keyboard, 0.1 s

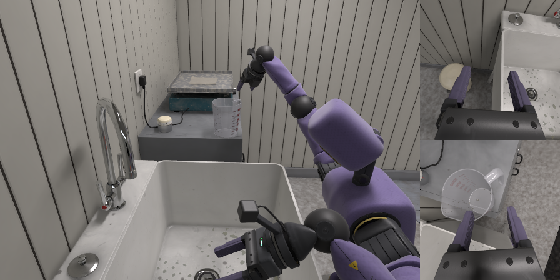R 141 289 1083, -26 78 57, 94 7 32, 48. L 17 391 325, -87 50 6, 6 0 100, 55. Camera 853, 0 43 90, 100 1 0

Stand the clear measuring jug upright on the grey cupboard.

esc
